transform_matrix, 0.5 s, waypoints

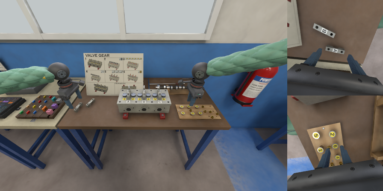R 652 -287 64, 0 -1 -100, 100 3 0, 32. L 657 425 60, 1 -1 -100, -99 12 -1, 82. Base. Head 0 39. Camera 146 1 531, 77 0 -64, 0 -100 0
right matrix: -0.030 1.000 0.001 0.652 1.000 0.030 -0.005 -0.287 -0.005 0.000 -1.000 0.064; gripper: 0.032
left matrix: -0.116 -0.993 0.006 0.657 -0.993 0.116 -0.005 0.425 0.004 -0.006 -1.000 0.060; gripper: 0.082
base: 0.000 0.000 0.000
head: 0.000 0.682

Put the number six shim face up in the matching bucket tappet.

right matrix: -0.030 1.000 0.001 0.652 1.000 0.030 -0.003 -0.291 -0.003 0.001 -1.000 0.034
left matrix: -0.116 -0.993 0.006 0.658 -0.993 0.116 -0.005 0.423 0.005 -0.006 -1.000 0.060
